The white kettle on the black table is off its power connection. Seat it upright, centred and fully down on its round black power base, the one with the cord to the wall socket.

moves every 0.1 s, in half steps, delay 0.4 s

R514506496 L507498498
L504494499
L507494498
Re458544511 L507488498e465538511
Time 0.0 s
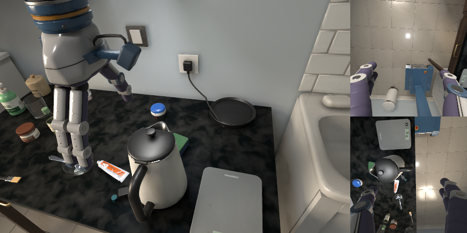C541 R467552308498600501472500404126t500425646i512574647m488574647e551494284 L437563200500600500528500596126t500575645i512426647m488426647e519494176

R512504496e458536513 L508482496e463530511
R509500497e458532513 L508476496e462526513
Re458530513 L509474499e462526513
R508502496e460524512 L507468498e462520513
Re460520512 L507466498e462518513
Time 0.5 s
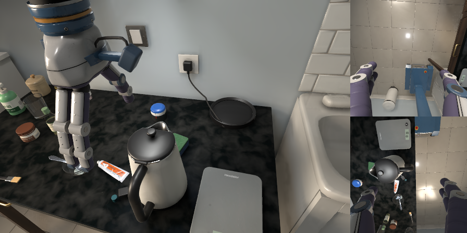C541 R467552308498600501472500404126t500425646i512574647m488574647e551491284 L437560200500600500528500596126t500575645i512426647m488426647e519492176

R507500498e460518514 L509462497e462514513
Re460518514 L511462497e463512511
Re458516513 L511460497e460512512
R507498498e458516513 L509458497e460512512
Re458516513 L509458497e460514512
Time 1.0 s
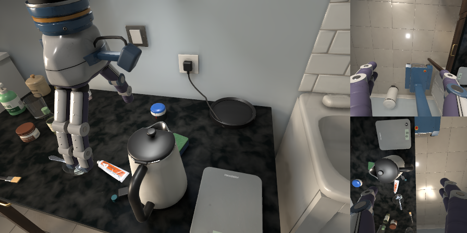C541 R467552308498600500472500404126t500425646i512574647m488574647e551483284 L437552200500600500528500596126t500575645i512426647m488426647e519483176

Re458518513 L512460496e460514512
R505498497e458520513 L512462496499500497500e458516513
Re458520513 L514464496e458514513
R507498498e460522514 L514470496e458516513
Re460526512 L514474496e458522511
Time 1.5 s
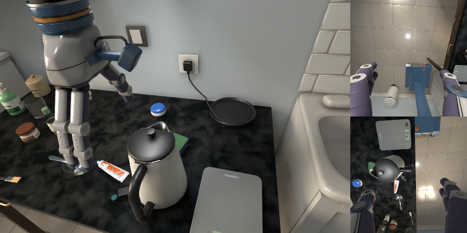C541 R467552308499600500472500404126t500425646i512574647m488574647e549474284 L437540200500600500528500596126t500575645i512426647m488426647e520471176

Re462532513 L515478494e458528511
R505496497e463536511 L515482494e458532511
Re465540511 L515488494e456538513
L514494496e458544513
L516500497e458550513
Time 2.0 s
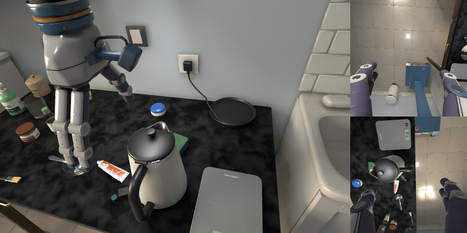C541 R468552308498600500472500404126t500425646i512574647m488574647e547466285 L437530200500600500528500596126t500575645i512426647m488426647e520461176

Le458554513
hold
hold
hold
Rt500497499i500503499m500503499
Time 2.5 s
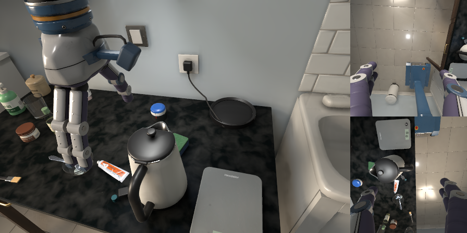C541 R467552308498600501472500404126t500425646i512574647m488574647e547464285 L437527200500600500528500596126t500575645i512426647m488426647e520458176

Rt500489493i500511494m500511494
Rt500480487i500521488m500521488
Rt500477482i500524484m500524484
Rt500483486i500519487m500519487
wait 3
R511498497501508504500
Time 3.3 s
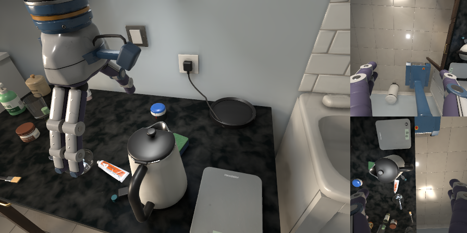C541 R467552308498600501472500404126t500404631i512595634m488595634e547464285 L437527200500600500528500596126t500575645i512426647m488426647e520458176

R516498497502518507500
R518498496501528509500
R519500494500532513500
R519504494501534515500 L515506494
R517508493501536515500
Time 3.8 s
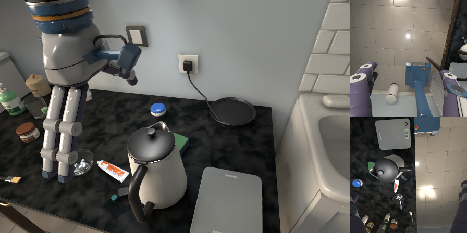C541 R468552308496600501468500405126t500398626i512602629m488602629e548462284 L437527200500600500528500596126t500575645i512426647m488426647e520458176

R516512495499536515500
R516514495499534516500
R516516495498534518500
R516518495497534520500
R516520495496534520500
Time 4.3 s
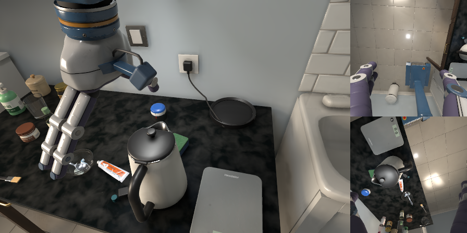C541 R471554307485599504441495420126t500398626i512602629m488602629e554455283 L437527200500600500528500596126t500575645i512426647m488426647e520458176

R514522496496534520500
R514522496495532522500
R514524496495530522500
R514524496494530523500
R512522496494528523500
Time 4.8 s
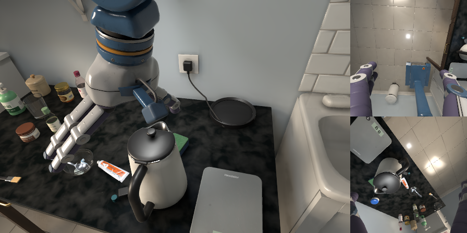C541 R474559306471595508420480443126t500398626i512602629m488602629e557451282 L437527200500600500528500596126t500575645i512426647m488426647e520458176

R512522496492528525500
R512524496490528524500
R511522497489526526500
R512522496489526528500
R513520498489524528500
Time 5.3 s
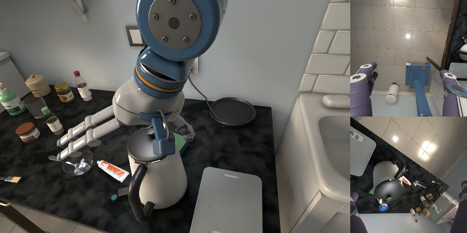C541 R476566306454588514414460468126t500398626i512602629m488602629e558451282 L437527200500600500528500596126t500575645i512426647m488426647e520458176

R513518500487524527500
R515516501485522527500
R515514501484520528500
R516514503484520528500
R516514503482520528500
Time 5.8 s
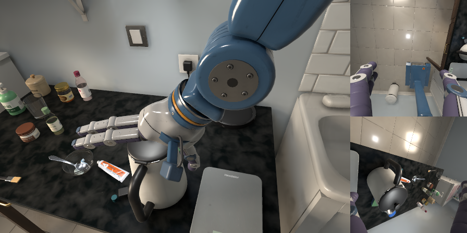C541 R478572305438576518422438494126t500398626i512602629m488602629e555454284 L437527200500600500528500596126t500575645i512426647m488426647e520458176

R518512504480518527500
R520510504480518529500
R521508507478518528500
R521508507479516527500
R522508509479516527500
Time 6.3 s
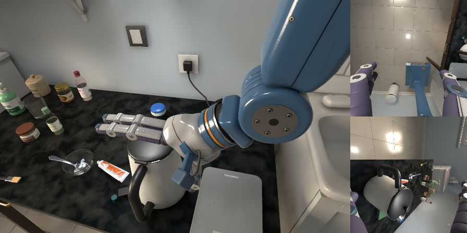C541 R481576306424562520441422519126t500398626i512602629m488602629e551461291 L437527200500600500528500596126t500575645i512426647m488426647e520458176

R522506509479518527500
R523506512479518527500
R525508513479516527500
R529510514476516528500
R530510516476516528500
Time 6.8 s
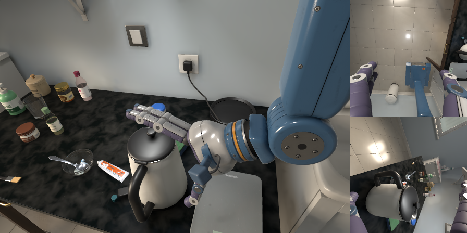C541 R485578308414546522467417544126t500398626i512602629m488602629e549471301 L437527200500600500528500596126t500575645i512426647m488426647e520458176

R532512519477516526500
R532514519477516526500
R532516519477514526500
R531520521475514525500
R529522520473514525500
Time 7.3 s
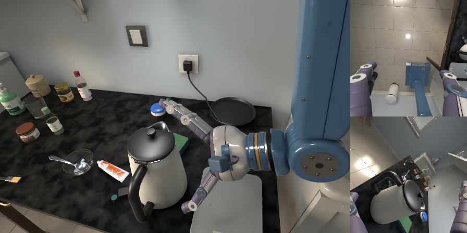C541 R491580312408529527495424565126t500398626i512602629m488602629e547484309 L437527200500600500528500596126t500575645i512426647m488426647e520458176

R527526520473512523500
R521530520472510522500
R515534520468510519500
R506538521465508516500
R497540520466506514500
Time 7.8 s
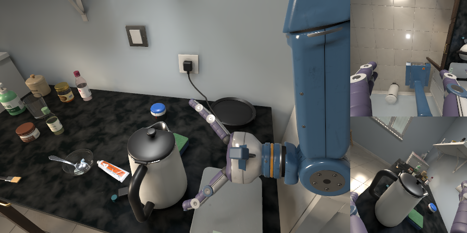C541 R498585318407516534520444581126t500398626i512602629m488602629e546498314 L437527200500600500528500596126t500575645i512426647m488426647e520458176

R490542518465504511500
R483538513466504508500
R480530510472502503500
R483522507478502501500
R492512504
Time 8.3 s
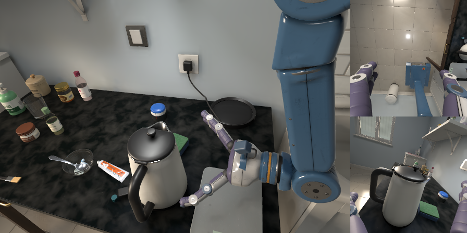C541 R499595324408512537533475591126t500398626i512602629m488602629e545509314 L437527200500600500528500596126t500575645i512426647m488426647e520458176

R500502500496500499500
hold
hold
hold
hold
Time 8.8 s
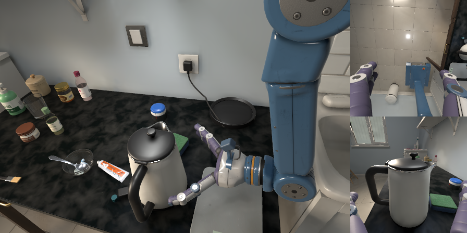C541 R494602326408517536535495593126t500398626i512602629m488602629e544511312 L437527200500600500528500596126t500575645i512426647m488426647e520458176

R506498500
hold
R506498500
hold
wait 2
R489504507t500505504i500494503m500494503
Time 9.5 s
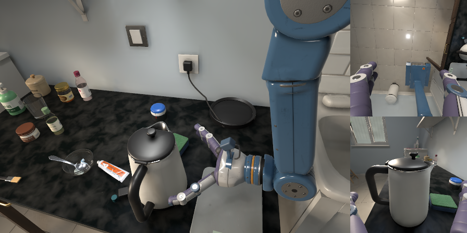C541 R495601326408518535535495594126t500398626i512602629m488602629e544511313 L437527200500600500528500596126t500575645i512426647m488426647e520458176

R474508515
R462510519t500505504
R455510521t500504504i500495503m500495503
R453506520t500504503i500495503m500495503
R453504520t500504504i500495504m500495504
R463502517t500505504i500495503m500495503
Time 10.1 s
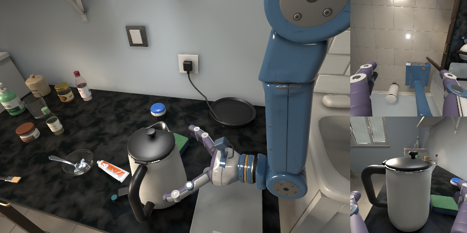C541 R489603328408517535535495594126t500403629i512596633m488596633e543512312 L437527200500600500528500596126t500575645i512426647m488426647e520458176

R473500512
R488496504t500505504i500493505m500493505
R497494501t500505504i500495504m500495504
R504492501t500505503i500495503m500495503
R506490500t500506504i500494504m500494504
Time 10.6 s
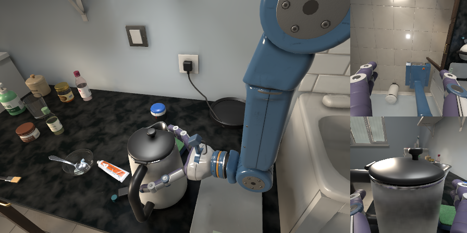C541 R478605333408517535535495594126t500409635i512589637m488589637e542513309 L437527200500600500528500596126t500575645i512426647m488426647e520458176

R504490499t500505503i500494503m500494503
R504490501i500495503m500495503
R504490501t500504503i500495503m500495503
R504492499
R504494499t500504502i500496502m500496502
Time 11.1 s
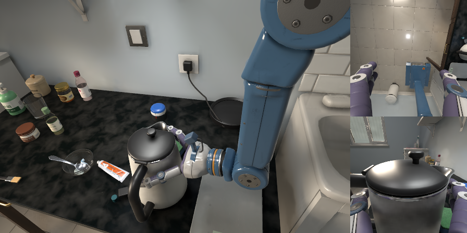C541 R477603333408518535535495594126t500417640i512581642m488581642e542511309 L437527200500600500528500596126t500575645i512426647m488426647e520458176

R504494499t500505503i500495502m500495502
Rt500505502
Rt500505502i500496501m500496501
Rt500503500i500494500m500494500
Rt500499500
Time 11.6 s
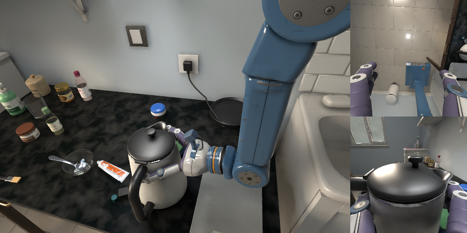C541 R477602333408518535535495594126t500421644i512575646m488575646e542510310 L437527200500600500528500596126t500575645i512426647m488426647e520458176

Ri500495500m500495500
Ri500495500m500495500
Ri500495500m500498500
Ri500499500m500500501
Rt500517506i500491502m500489503
Rt500532508i500480503m500477503
Rt500542507i500469502m500468502
Ri500469502m500468502
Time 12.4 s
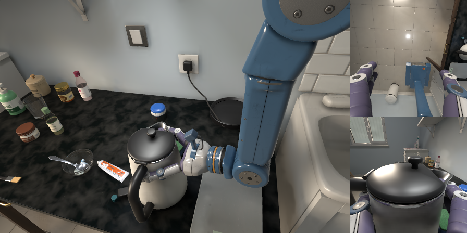C541 R477602333408518535535495594126t500421644i512565646m488567646e542510310 L437527200500600500528500596126t500575645i512426647m488426647e520458176

R504496501t500537505i500467502m500466502
R504488501t500536505
R503476503
R505454504499502502500
R509432503
R516422508499504502500
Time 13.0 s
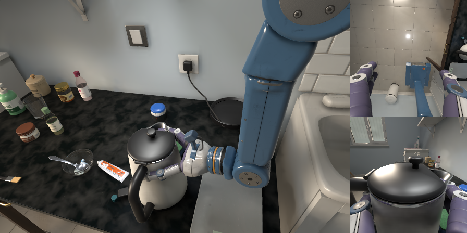C541 R477602333408518535535494594119t500429646i512564647m488566647e542509310 L437527200500600500528500596126t500575645i512426647m488426647e520458176

R526420517499508502500
R538438532499512502500
R547462543499516502500
R558482555499520502500
R562488561501524503500
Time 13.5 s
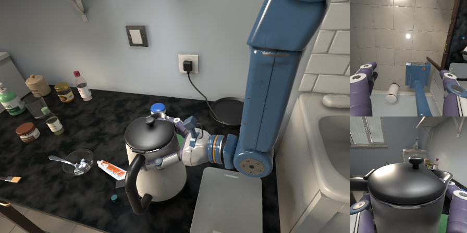C541 R478590335409518538537494593119t500429646i512564647m488565647e547496314 L436527200500600500528500596126t500575645i512426647m488426647e520458176

R567490564502524501500
R570490568500526500500
R572490568499526502500
R573492571499528502500t500535505i500466502
R572492568500526500500
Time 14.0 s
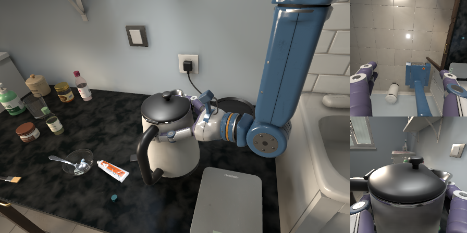C541 R491584349417518553553494585119t500429646i512564647m488566647e558493326 L436527201500600499528500596126t500575645i512426647m488426647e520458176

R570490568500526500500
R572488570499526502500
R573488571500526500500
R572488568500526500500
R572486568501526503500
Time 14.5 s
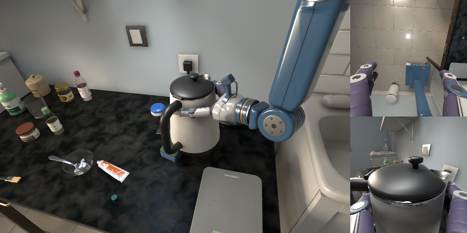C541 R508584369432518571571494570119t500429646i512564647m488565647e574495337 L437527201500600499528500596126t500575645i512426647m488426647e520458176

R572486568501528503500
R573486566500526500500
R573486566500526500500
R571486566500526500500
R561488556499522502500
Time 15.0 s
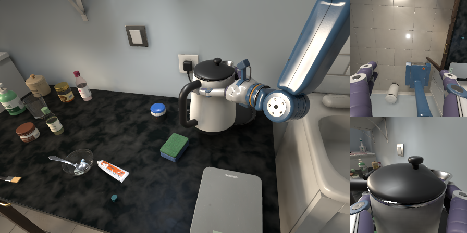C541 R525584389451517585586494551119t500429646i512564647m488565647e589498343 L437527201500600499528500596126t500575645i512426647m488426647e520458176

R554494547499518502500
R542504533500514500500t500534505m500466502
R527514520502510501500
R518520508
R510520501499502502500
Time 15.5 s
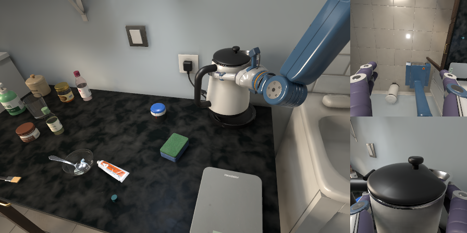C541 R541585407471517594595494531119t500429646i512563647m488565647e598501346 L437527201500600499528501596126t500575645i512426647m488426647e520458176

R508512496
R508502494
R508494494
hold
hold
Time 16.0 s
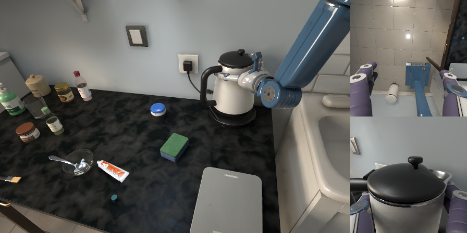C541 R545592412476517596597494525119t500428646i512563647m488565647e587505344 L436527201500600499528501596126t500575645i512426647m488426647e520458176

hold
R508488496
R510494495
R511500493500500500500
R511502491
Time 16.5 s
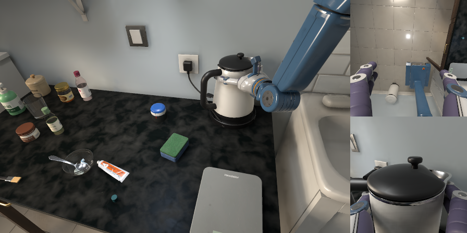C541 R545594412477518596597494525119t500428646i512563647m488564647e586506343 L437527201500600499528501596126t500575645i512426647m488426647e520458176

R509506492
R509508492
R507504492
R508500494
hold
